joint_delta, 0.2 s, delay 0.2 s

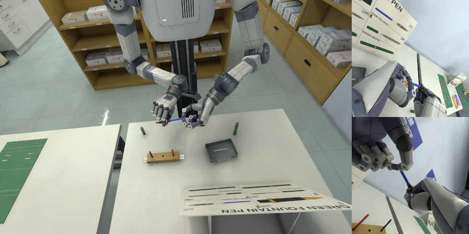R joints -11 9 -48 107 -90 -76 77, 430 -116 192, 65 -45 -61, 60 -18 78, 0, tips 34 65 104, 20 42 64, 6 40 64, -10 38 59, -22 37 55. L joints 1 25 -34 116 42 -38 78, 436 -26 228, -2 -97 -23, -92 -7 38, 0, tips 18 -36 106, 19 -53 107, 6 -45 62, -10 -43 56, -22 -41 51. Torso joints 907. Base. Camera 863 4 755, -64 -7 -76, 2 99 -11

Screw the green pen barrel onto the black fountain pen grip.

R501495495498495500493500t496516478i499500501m500500500r500500500l501500500 L499506501504508501498501t500502500i500499500m500500500r500500500l500500500 B500500500
